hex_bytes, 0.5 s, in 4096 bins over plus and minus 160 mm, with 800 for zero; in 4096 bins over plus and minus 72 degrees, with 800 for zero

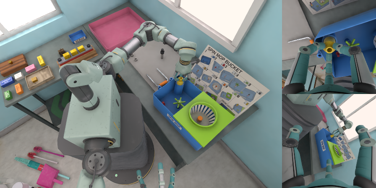R 12 693 55, -7 7 99, 92 -38 9, 142, tips 0 -82 147, 71 41 147, -71 41 147. L 189 812 588, 0 100 0, 76 0 -65, 24, tips 0 20 146, 18 -10 147, -18 -10 147. Base. Camera 984, -7 86 51, 100 8 0

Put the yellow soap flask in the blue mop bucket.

7FB8058008008008000008008008008008008008008008007F77F6842800800800EF2800800800800800800800800800800800800
